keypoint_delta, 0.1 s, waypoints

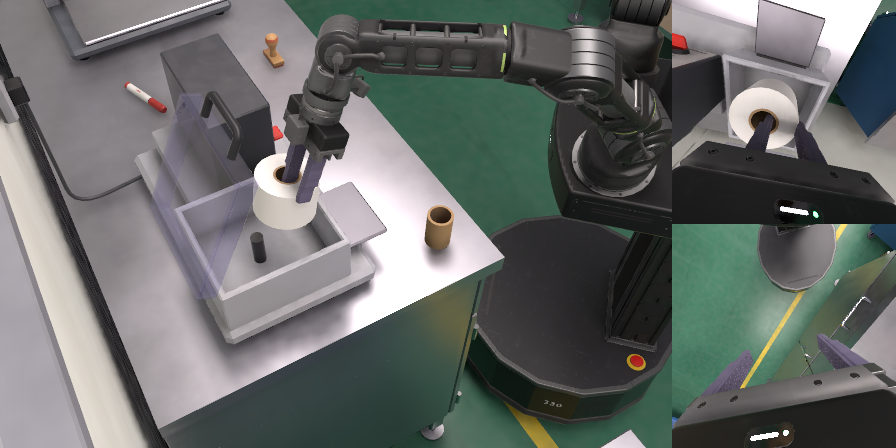R 255 915 1405, 0 100 0, -28 0 -96, 110. L -84 886 778, -29 94 -17, 50 0 -87, 38. Camera 1133, -2 79 62, 100 2 0

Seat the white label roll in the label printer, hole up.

R500500501 L467512482482500529517499465
